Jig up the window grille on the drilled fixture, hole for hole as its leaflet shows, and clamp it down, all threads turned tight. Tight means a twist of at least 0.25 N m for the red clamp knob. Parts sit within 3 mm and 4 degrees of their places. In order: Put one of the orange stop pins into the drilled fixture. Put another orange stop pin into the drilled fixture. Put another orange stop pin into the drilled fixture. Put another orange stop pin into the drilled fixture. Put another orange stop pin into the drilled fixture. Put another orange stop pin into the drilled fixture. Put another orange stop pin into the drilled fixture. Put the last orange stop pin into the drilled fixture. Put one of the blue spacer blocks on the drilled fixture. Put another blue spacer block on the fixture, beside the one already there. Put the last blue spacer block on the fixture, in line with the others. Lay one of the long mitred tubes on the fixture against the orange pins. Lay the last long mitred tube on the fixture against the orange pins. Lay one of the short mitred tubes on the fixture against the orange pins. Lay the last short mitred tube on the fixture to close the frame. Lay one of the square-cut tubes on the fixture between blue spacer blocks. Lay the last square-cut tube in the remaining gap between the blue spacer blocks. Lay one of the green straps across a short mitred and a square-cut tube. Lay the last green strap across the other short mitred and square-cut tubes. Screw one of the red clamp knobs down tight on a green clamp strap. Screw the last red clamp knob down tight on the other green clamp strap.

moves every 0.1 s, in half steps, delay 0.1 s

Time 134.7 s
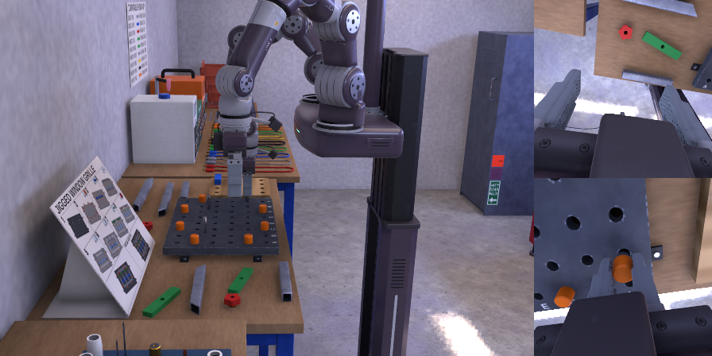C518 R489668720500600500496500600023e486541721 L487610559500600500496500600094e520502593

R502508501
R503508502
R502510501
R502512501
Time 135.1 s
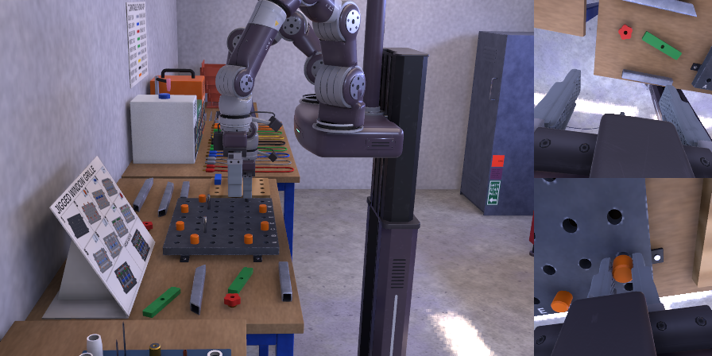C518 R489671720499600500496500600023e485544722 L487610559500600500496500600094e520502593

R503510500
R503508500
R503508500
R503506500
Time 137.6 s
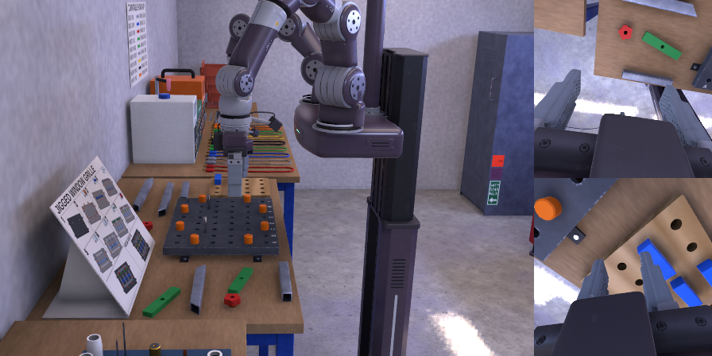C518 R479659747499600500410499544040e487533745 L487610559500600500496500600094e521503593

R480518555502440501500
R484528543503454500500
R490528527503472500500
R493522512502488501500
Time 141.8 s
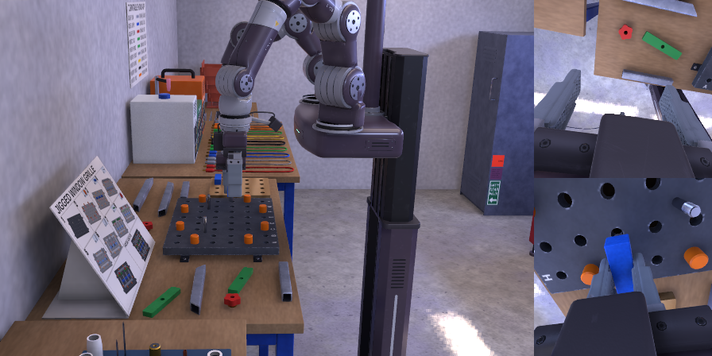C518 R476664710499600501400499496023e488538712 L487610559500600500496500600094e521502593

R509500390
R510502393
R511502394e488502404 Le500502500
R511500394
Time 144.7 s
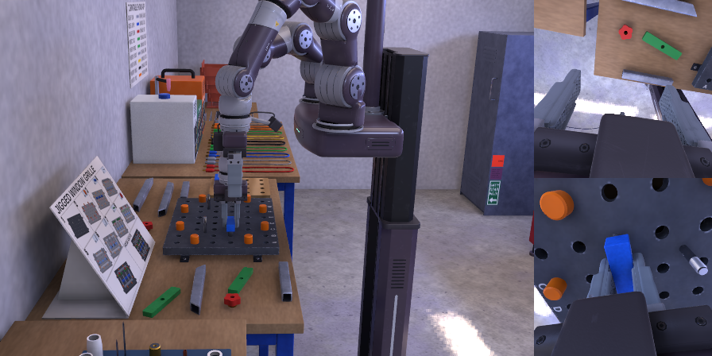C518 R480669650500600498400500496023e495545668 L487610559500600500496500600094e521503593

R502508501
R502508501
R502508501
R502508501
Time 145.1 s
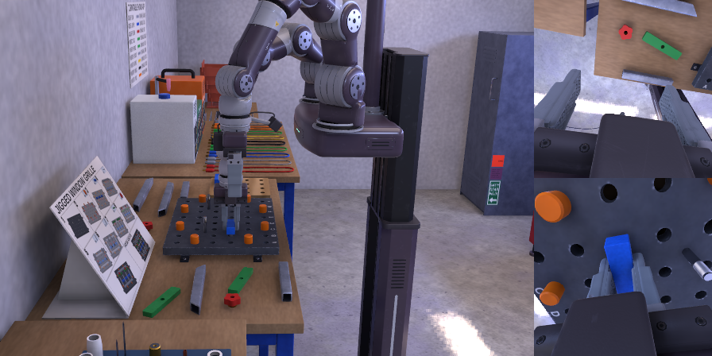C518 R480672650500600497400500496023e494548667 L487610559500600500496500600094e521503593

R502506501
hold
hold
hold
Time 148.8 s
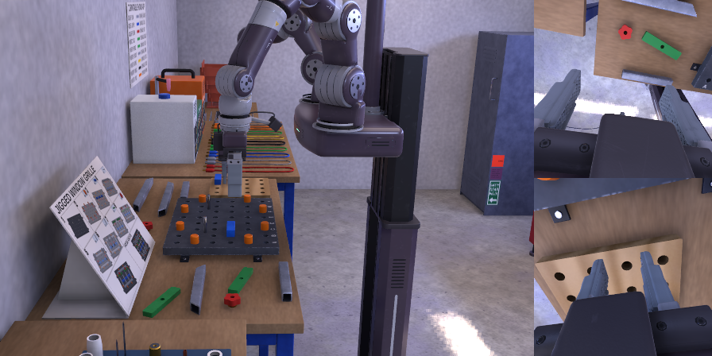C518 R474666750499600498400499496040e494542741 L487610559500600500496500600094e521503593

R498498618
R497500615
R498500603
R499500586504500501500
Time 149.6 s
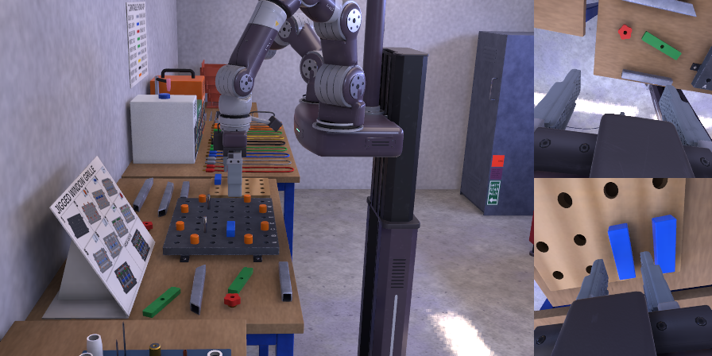C518 R473666785499600500400499496040e500549762 L487610559500600500496500600094e521503593

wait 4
R501498498
hold
hold
R501500498 Le505508506
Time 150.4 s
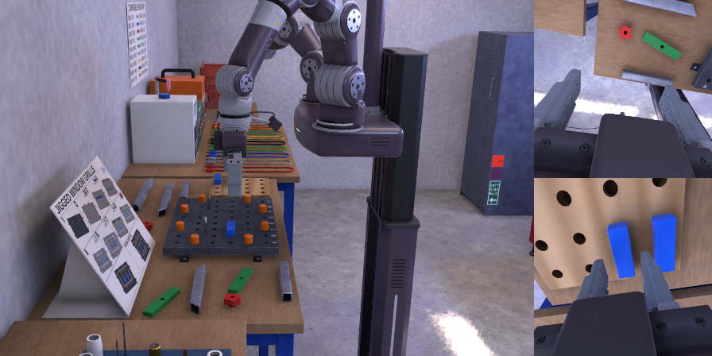C518 R473666785499600501400499496040e500549762 L487610559500600500496500600094e521503593

R502508497
R505518496
R503524500
R503528500
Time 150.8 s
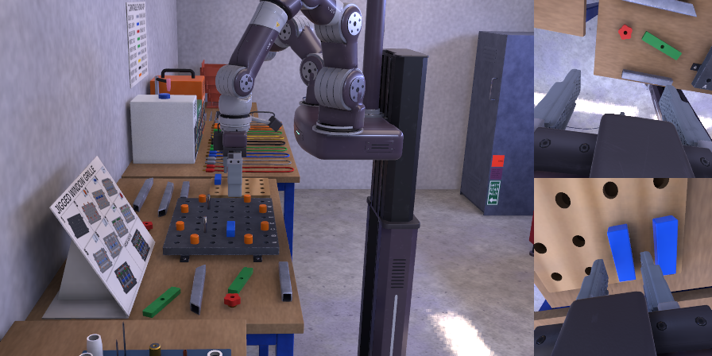C518 R473668785499600501400499496040e499551762 L487610559500600500496500600094e522504594

R500526500
R503524500
R503518500
R503514500
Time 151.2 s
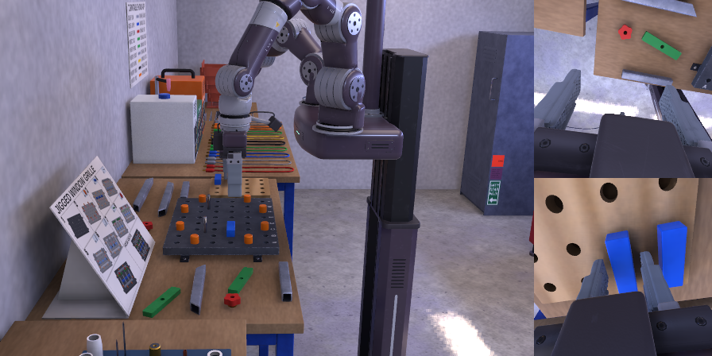C518 R473675785500600500400500496040e499557763 L487610559500600500496500600094e521504594

hold
hold
hold
R501498498500500500460
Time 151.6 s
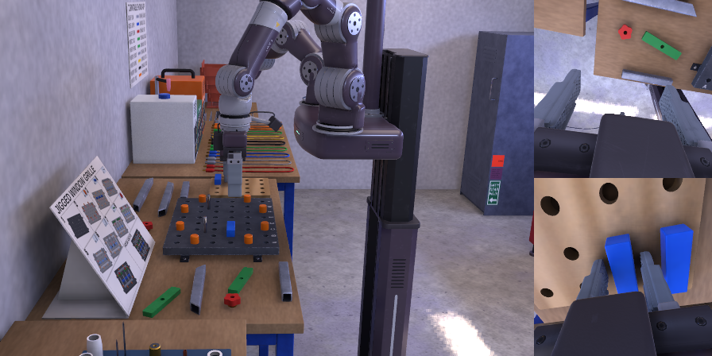C518 R473676785499600500400499496040e498558763 L487610559500600500496500600094e521504594

hold
hold
hold
R502496501
R502484501
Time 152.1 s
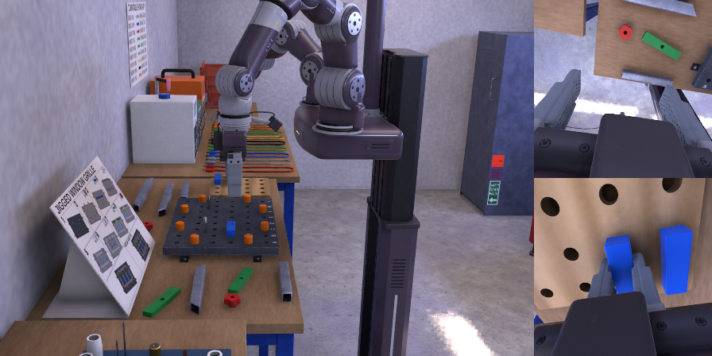C518 R473676785499600500400500496023e498558763 L487610559500600500496500600094e521504594

R502468497
R504448478
R503436455
R503452425
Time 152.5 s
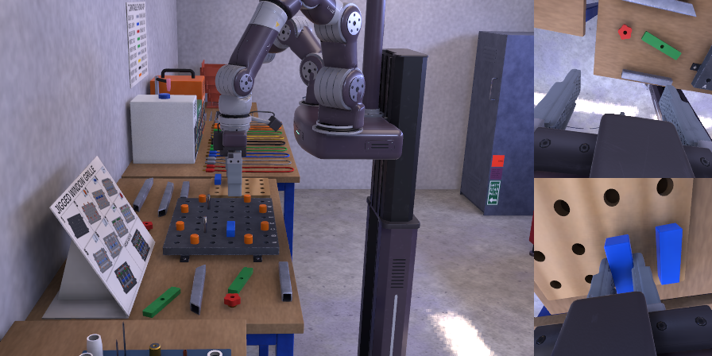C518 R473669782499600501400499496023e499552761 L487610559500600500496500600094e522504594

R505476402
R506494390
R506498390
R506498390
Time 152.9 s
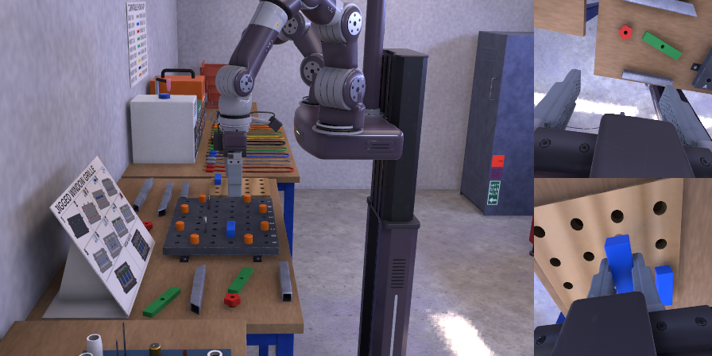C518 R474664762499600501400499496023e497542750 L487610559500600500496500600094e521504594

R506498390
R508498389
R508498389
R505498389
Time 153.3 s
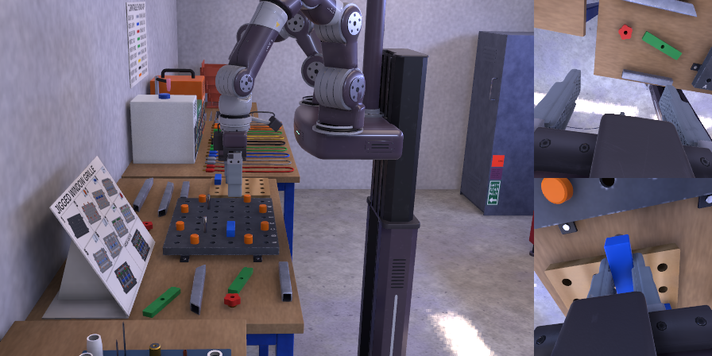C518 R475664735499600501400499496023e493539731 L487610559500600500496500600094e522504594

R506500390e495500419
R505498389e500500416
R508498389e503502415
R506498390e503502418
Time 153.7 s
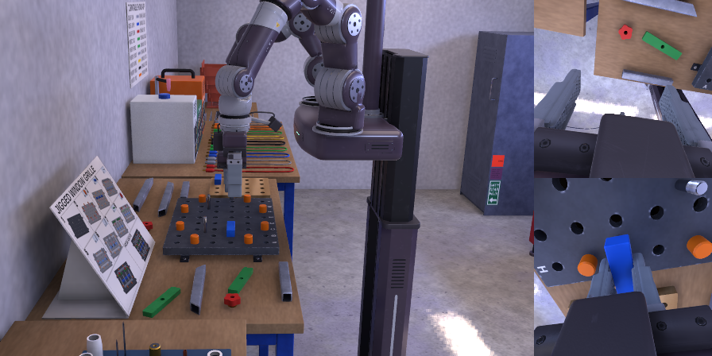C518 R476664715499600501400499496023e492539718 L487610559500600500496500600094e522504594

R506500390e508504419
R505498392e514506421
R506500395e517508426 Le502502501
R506500405
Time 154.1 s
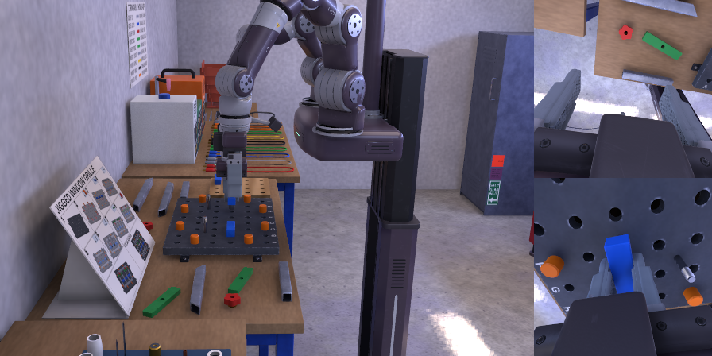C518 R478664689499600501400499496023e495540696 L487610559500600500496500600094e522504594

R505502419
R505508446
R501510468
R501506488
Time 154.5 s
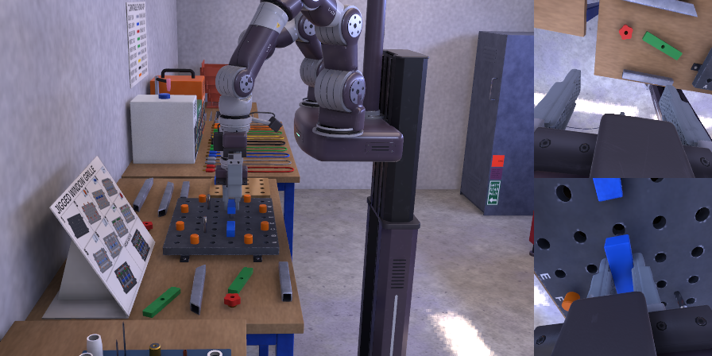C518 R479666677499600500400499496023e497542689 L487610558500600500496500600094e522504594

R501500498
hold
hold
hold
hold
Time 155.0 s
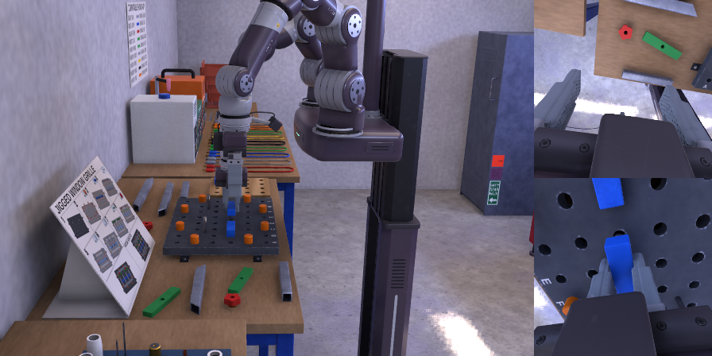C518 R479666676499600500400499496023e497543688 L487610559500600500496500600094e522504594

hold
R502498504
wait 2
R502498501
hold
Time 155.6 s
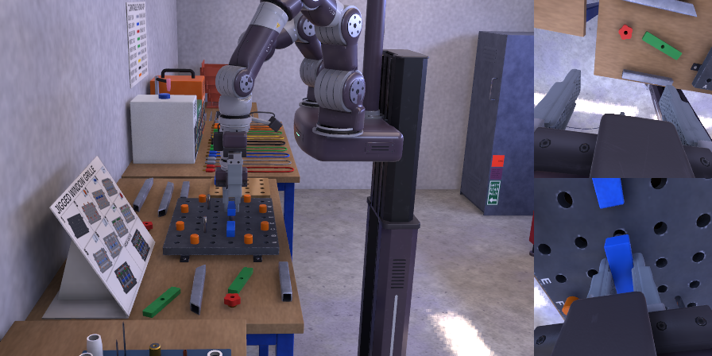C518 R479666676499600500400499496023e497543688 L487610559500600500496500600094e522504594

R502500501
R502504501
R502506501
R500508500
R502508501
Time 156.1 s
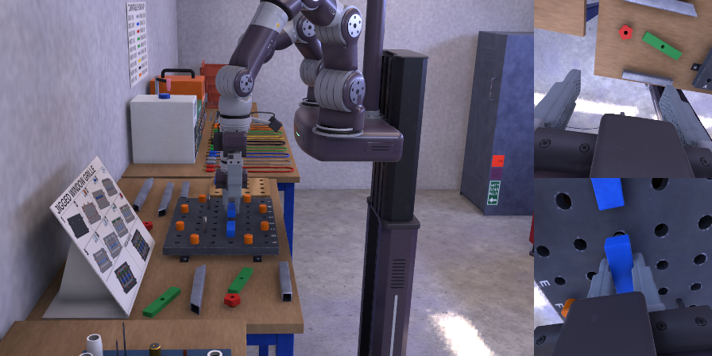C518 R479668676499600500400499496023e496544687 L487610559500600500496500600094e522504594

R502508501
R502508501
R502510501
R502510501
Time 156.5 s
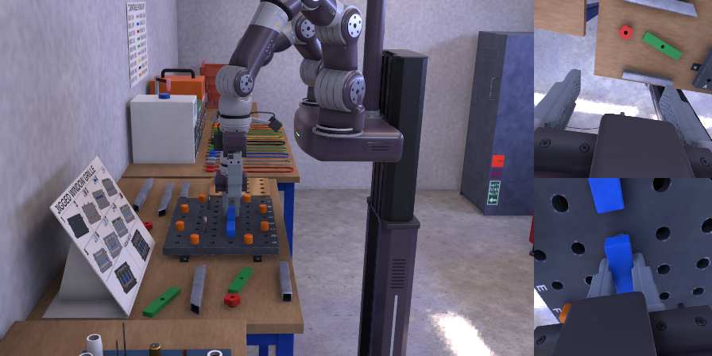C518 R479670675499600500400499496023e496546687 L487610559500600500496500600094e522504594

R502508501
R500508503
R502508501
R502504501
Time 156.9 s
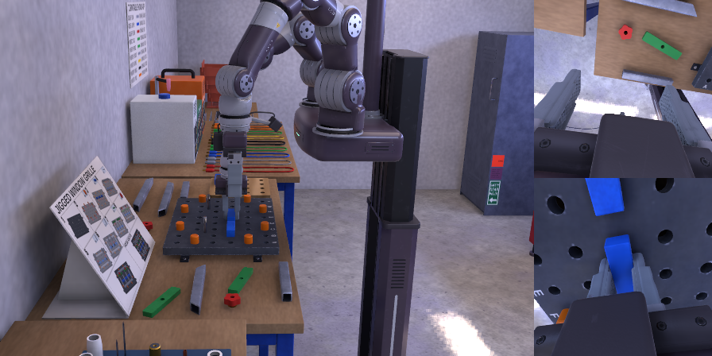C518 R479673676499600500400499496023e495548687 L487610559500600500496500600094e522504594

hold
hold
R502500501500500500511
hold
hold
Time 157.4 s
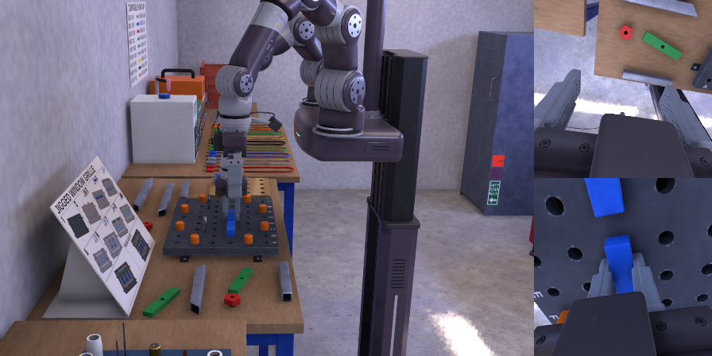C518 R479673675499600500400499496034e495549687 L487610559500600500496500600094e522504594

hold
R502496504
R501484506
R502470511500500500506
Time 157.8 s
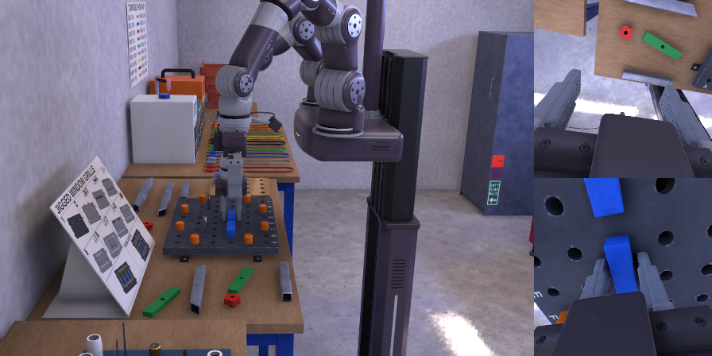C518 R479672676499600500400499496034e495548687 L487610558500600500496500600094e522504594

R497460538
R491458570
R487472592
R486488604
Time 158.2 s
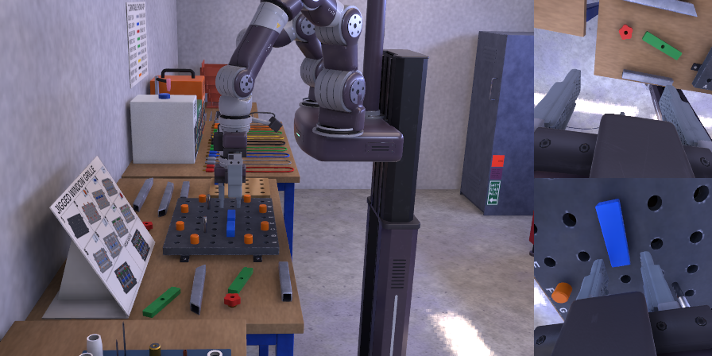C518 R477665685499600499400499496040e495541693 L487610558500600500496500600094e522504594

R486496607
R485498608
R485498608
R485500608
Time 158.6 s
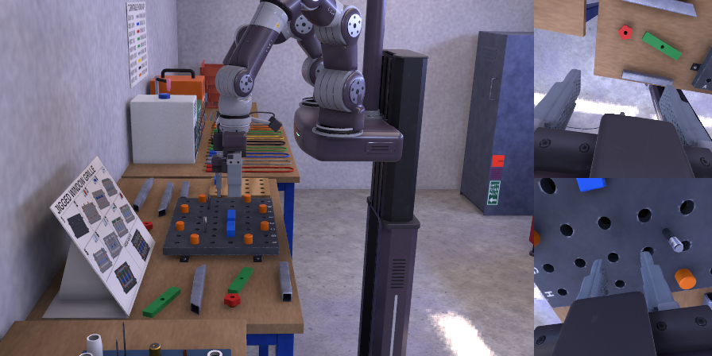C518 R472664710500600499400500496040e491539713 L487610559500600500496500600094e522504594

R485500608
R485500608
R485498608
R485500608
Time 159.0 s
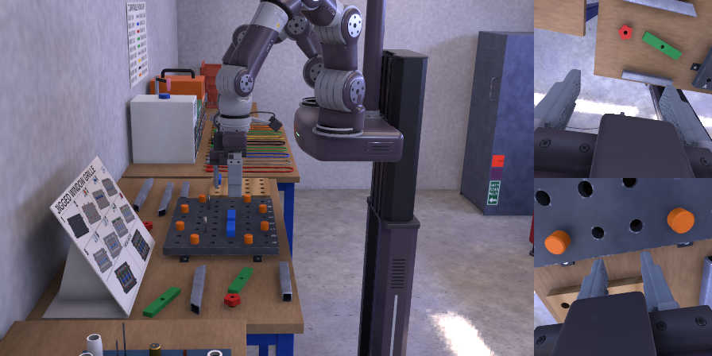C518 R468664733500600499400500496040e490541730 L487610559500600500496500600094e522504594

R485500608
R485500608
R485498608
R485498608
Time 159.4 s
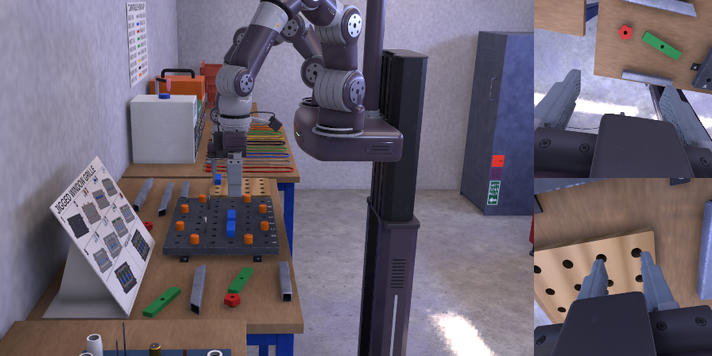C518 R465664753500600499400500496040e491543741 L487610559500600500496500600094e522504594

R485500608
R486500604
R487502592
R489504576
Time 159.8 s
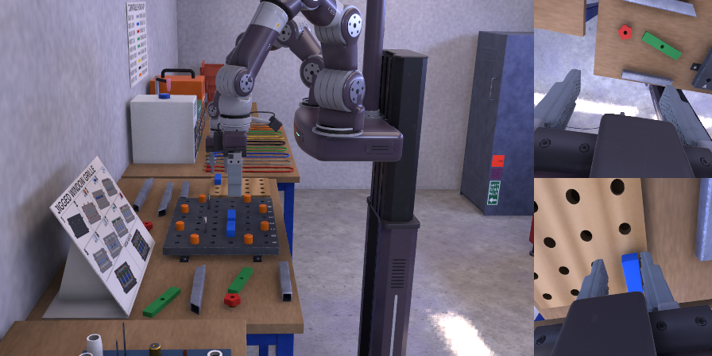C518 R461664775500600500400500496040e492547754 L487610559500600500496500600094e522504594

R494508552
R499510529
R499506512
hold
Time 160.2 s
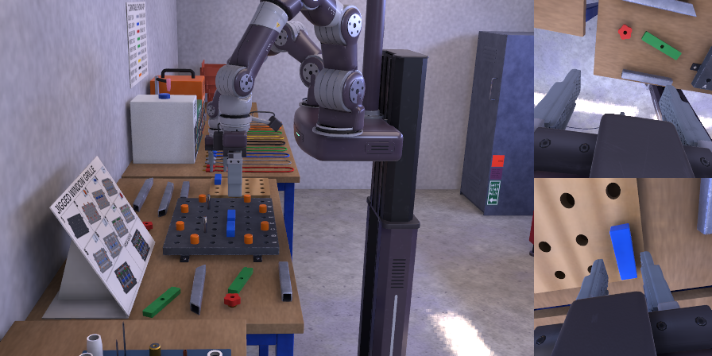C518 R459666784500600500400500496040e493553760 L487610559500600500496500600094e522504594

hold
hold
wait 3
R501498498
hold
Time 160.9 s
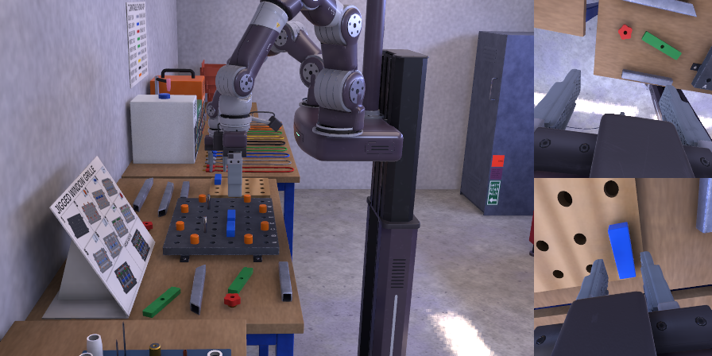C518 R459666784500600501400500496040e493553760 L487610559500600500496500600094e522504594

hold
R503498500
R503500500
R503508500
R501518498
R501524498
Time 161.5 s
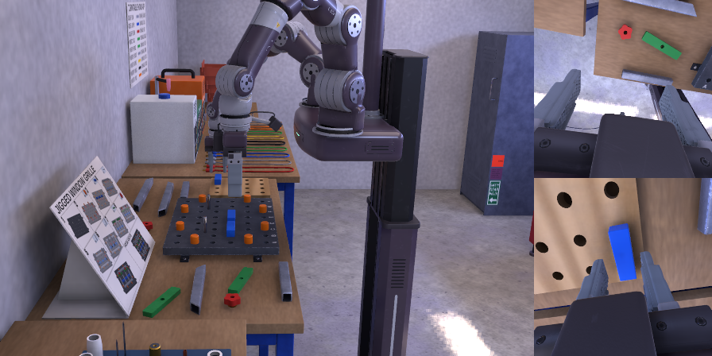C518 R459668784500600500400500496040e492555760 L487610559500600500496500600094e522504594

R502526501
R502524501
R503524500
R503520500
